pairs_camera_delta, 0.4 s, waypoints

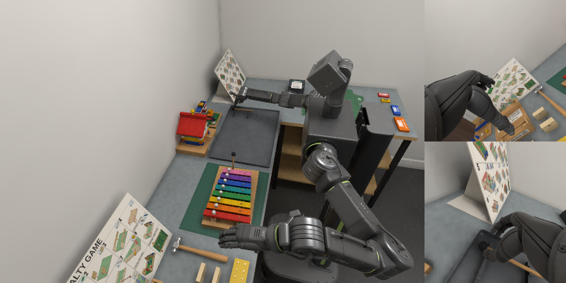R 166 -268 1823, -31 64 70, 29 -64 71, 35, tips 13 16 104, 20 63 105, 5 63 105, -8 34 56, -18 33 50. L 75 276 690, -27 65 71, 92 40 -2, 81, tips 13 10 103, 18 -89 104, 3 -90 105, -11 -90 102, -24 -88 86. Base. Camera 1845, -7 -75 -66

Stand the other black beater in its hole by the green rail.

R: position x=-12 y=+18 z=+22 rotation rx=+0.0 ry=+0.4 rz=+0.3 grip=+1 thumb thumb_x=+0 thumb_y=+0 thumb_z=+0 index index_x=+0 index_y=+0 index_z=+0 ring ring_x=+0 ring_y=+0 ring_z=+0 little little_x=+0 little_y=+0 little_z=+0 | L: position x=+0 y=+0 z=+0 rotation rx=+0.1 ry=+0.0 rz=+0.0 | base forward=+0 left=+0 turn_left=+0.0
